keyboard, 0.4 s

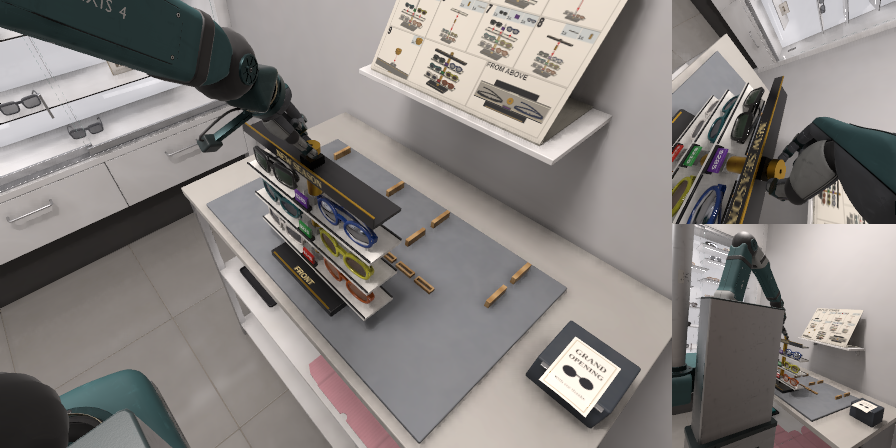R -59 369 547, 52 85 7, -20 5 98, 14, tips 14 26 124, 16 66 125, 6 44 72. Base. Camera 712, -2 71 70, 100 3 0

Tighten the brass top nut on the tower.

> d3 r1 w1 i6 e33 j26 x13 index 0 -1 0 middle 0 0 -4
